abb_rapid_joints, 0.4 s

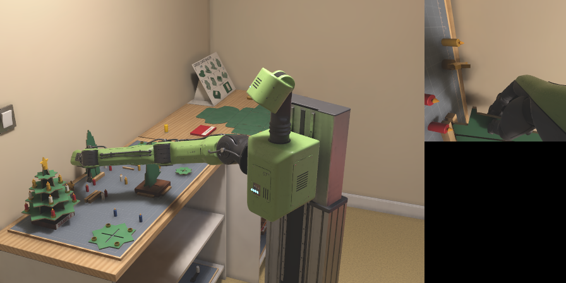R joints 14 71 54 -73 18, 274 -848 103, -69 -47 -55, 51 -85 10, 0, tips 15 42 124, 24 53 125, 6 55 125, -10 42 57. Torso joints 577. Base. Camera 1109 849 949, -62 -68 -38, -73 68 -1
MoveAbsJ [14.2,71.0,54.3,-73.5,18.2], vmax, fine, tool0;
g_MoveTo 0.0;
Set_thumb [14.5,42.1,124.1];
Set_index [24.5,53.4,125.2];
Set_middle [5.8,55.2,125.1];
Set_ring [-10.1,41.7,56.9];
Set_torso [577.4];
Set_base [0.0,0.0,0.0];

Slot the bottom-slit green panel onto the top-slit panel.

MoveAbsJ [14.9,71.9,55.4,-74.9,16.9], vmax, fine, tool0;
Set_thumb [22.6,87.5,93.4];
Set_index [17.5,29.4,112.2];
Set_middle [4.4,33.4,110.5];
Set_ring [-10.1,42.5,56.2];
